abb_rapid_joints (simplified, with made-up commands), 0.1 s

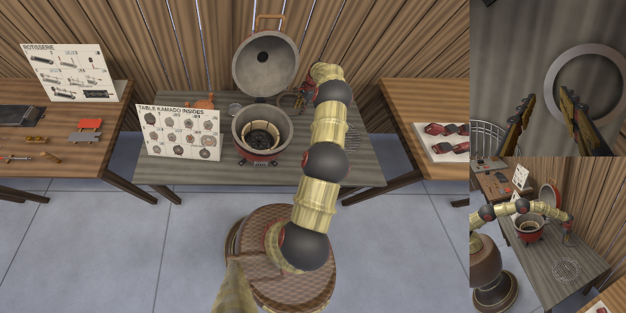R joints 20 62 12 47 0 59 60, 791 -272 65, 0 0 -100, 99 17 0, 48. Torso joints 189. Base. Camera 44 184 940, 45 -3 -89, -6 -100 0
MoveAbsJ [19.8,62.5,11.7,46.6,0.4,58.7,60.3], v10, fine, tool0;
g_MoveTo 48.3;
Set_torso [188.8];
Set_base [0.0,0.0,0.0];

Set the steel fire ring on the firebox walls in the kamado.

MoveAbsJ [19.8,64.5,11.7,45.4,0.4,58.0,60.4], v150, fine, tool0;
